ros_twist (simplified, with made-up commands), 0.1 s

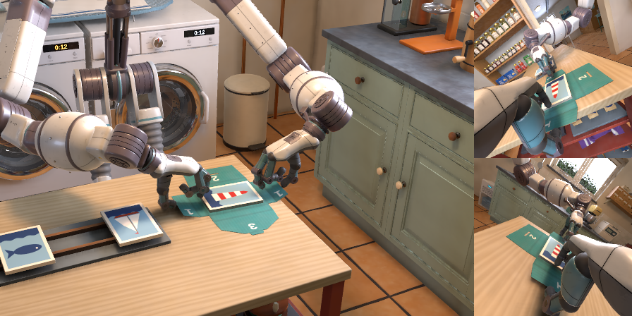R 630 -5 18, 0 20 -98, -2 98 20, 35, tips 23 20 140, 23 96 141, 8 54 93. L 635 235 17, 3 -20 -98, -17 96 -20, 35, tips 23 -20 139, 23 -96 141, 8 -54 93. Base. Camera 2025 -499 937, -80 36 -47, 39 92 4

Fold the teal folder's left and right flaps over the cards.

right_twist: {linear: {x: 0.004, y: 0.024, z: -0.006}, angular: {x: 0.00, y: 0.00, z: 0.00}}
right_gripper: {position: 0.035}
right_thumb: {thumb_x: 0.000, thumb_y: 0.000, thumb_z: 0.000}
right_index: {index_x: 0.000, index_y: 0.000, index_z: 0.000}
right_middle: {middle_x: 0.000, middle_y: 0.000, middle_z: 0.000}
left_twist: {linear: {x: 0.007, y: -0.020, z: 0.008}, angular: {x: 0.00, y: 0.00, z: 0.00}}
left_gripper: {position: 0.034}
left_thumb: {thumb_x: 0.000, thumb_y: 0.000, thumb_z: 0.000}
left_index: {index_x: 0.000, index_y: 0.000, index_z: 0.000}
left_middle: {middle_x: 0.000, middle_y: 0.000, middle_z: 0.000}
cmd_vel: {linear: {x: 0.000, y: 0.000}, angular: {z: 0.00}}
